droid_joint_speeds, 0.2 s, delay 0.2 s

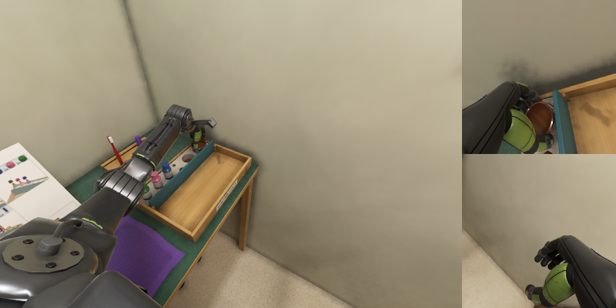R joints 2 54 24 126 64 -93 5, 386 -380 196, -1 -2 -100, 97 24 -1, 42, tips 15 18 124, 21 75 125, 4 75 125, -12 76 122, -28 78 109. L joints 41 39 -14 61 32 -66 13, 605 490 58, -2 -2 -100, -94 -35 3, 59, tips 15 -13 124, 22 -86 125, 5 -89 125, -12 -82 122, -28 -84 109. Torso joints 435. Base. Head 30 42. Camera 95 42 611, 64 37 -67, 50 -87 0

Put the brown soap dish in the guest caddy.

[0.00, 0.00, 0.00, 0.00, 0.00, 0.00, 0.00, 0.56, 0.000, 0.000, 0.000, 0.000, 0.000, 0.000, 0.000, 0.000, 0.000, 0.000, 0.000, 0.000, 0.000, 0.000, 0.000, 0.00, 0.00, 0.00, 0.02, 0.00, -0.02, 0.01, 0.34, -0.004, 0.048, 0.000, 0.004, -0.035, 0.000, 0.002, -0.024, 0.001, -0.002, -0.023, 0.001, 0.000, -0.015, 0.000, 0.000, 0.000, 0.000, 0.00, 0.00, 0.00]
